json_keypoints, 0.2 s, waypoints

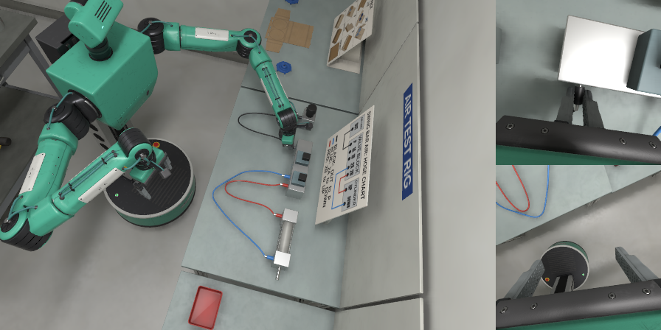R 461 -278 1206, 14 1 -99, 1 -100 -1, 110. L 769 262 901, 27 7 -96, 25 -97 0, 14. Base. Camera 862 -562 2177, -16 44 -89, 88 46 7
{"right": {"points": [445.0, -278.9, 1324.7, 460.8, -212.9, 1206.3, 461.8, -342.9, 1205.3]}, "left": {"points": [736.5, 253.6, 1016.6, 773.1, 245.9, 901.3, 764.7, 278.7, 901.4]}, "base": [0.0, 0.0, 0.000]}

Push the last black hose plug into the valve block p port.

{"right": {"points": [445.5, -278.7, 1323.8, 461.3, -212.7, 1205.4, 462.4, -342.7, 1204.4]}, "left": {"points": [745.6, 256.1, 1016.7, 781.0, 255.2, 901.6, 776.0, 274.6, 901.6]}, "base": [-0.1, 0.0, 0.000]}
